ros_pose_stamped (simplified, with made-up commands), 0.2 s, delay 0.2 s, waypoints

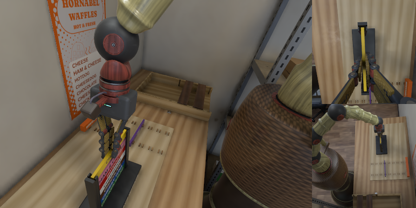R 434 455 208, -3 11 -99, 96 29 0, 7. Camera 210 656 574, 40 -72 -57, -82 -56 13
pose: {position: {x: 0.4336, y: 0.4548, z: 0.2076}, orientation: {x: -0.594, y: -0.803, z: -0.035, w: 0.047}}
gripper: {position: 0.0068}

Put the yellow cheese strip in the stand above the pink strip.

pose: {position: {x: 0.4343, y: 0.4552, z: 0.1957}, orientation: {x: -0.595, y: -0.802, z: -0.034, w: 0.045}}
gripper: {position: 0.0190}
